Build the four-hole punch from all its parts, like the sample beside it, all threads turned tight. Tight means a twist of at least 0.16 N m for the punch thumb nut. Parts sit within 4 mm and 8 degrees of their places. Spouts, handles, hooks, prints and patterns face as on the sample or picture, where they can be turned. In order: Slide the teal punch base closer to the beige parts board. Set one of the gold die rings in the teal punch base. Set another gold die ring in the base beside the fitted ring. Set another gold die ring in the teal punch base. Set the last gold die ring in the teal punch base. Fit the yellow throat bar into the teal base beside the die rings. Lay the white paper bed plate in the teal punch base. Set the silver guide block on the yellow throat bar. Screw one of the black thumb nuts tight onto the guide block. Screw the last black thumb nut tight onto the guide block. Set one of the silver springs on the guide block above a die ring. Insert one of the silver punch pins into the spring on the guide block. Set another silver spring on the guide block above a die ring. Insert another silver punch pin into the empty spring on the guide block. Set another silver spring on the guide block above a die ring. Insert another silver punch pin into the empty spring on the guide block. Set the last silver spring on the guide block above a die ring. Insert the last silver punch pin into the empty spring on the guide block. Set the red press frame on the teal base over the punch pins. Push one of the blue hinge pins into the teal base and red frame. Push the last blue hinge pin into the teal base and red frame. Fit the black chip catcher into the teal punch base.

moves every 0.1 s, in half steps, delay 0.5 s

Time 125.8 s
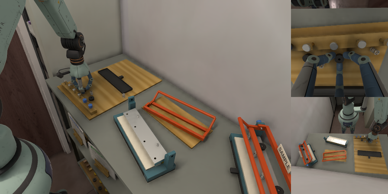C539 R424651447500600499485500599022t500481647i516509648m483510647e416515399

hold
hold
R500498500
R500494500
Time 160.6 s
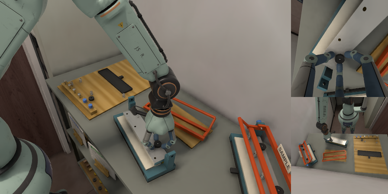C539 R511640357500600499575501566030t500477646i520512647m480512646e457508349

R500500500500478500500
hold
Rt500504500i496498500m503498500
hold
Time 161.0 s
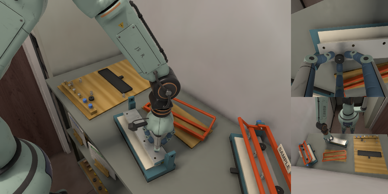C539 R511640356499600499505501600030t500477646i520512647m480512646e457509349

Rt500504500i496498500m503498500
Rt500504500i495498500m499500500
R500500500t500504500i495498500
Rt500499500i499500500m501499500
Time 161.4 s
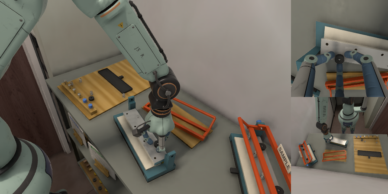C539 R511640356500600499486501599030t500477646i520511647m480512646e457508348

Rt500503498i495497497m507496497
Rt500506497i493495495m509494496
Rt500506498i493495496m507496497
Rt500506498i492495496m508496497
Rt500507497i491494495m509495496
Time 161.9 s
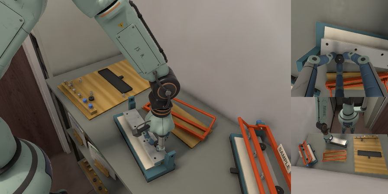C539 R511640356500600499486501599023t500482647i515509647m480511647e457508348

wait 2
R500500500500538500500t500511495i485491492m514491493
R500500500500578500500t500515493i481488489m519489490
R500500502500592498500t500516492i479487487m520488489
R498500502500592498500t500518491i477486485m522487487
R498498500500592500500t500519490i476486484m522487486
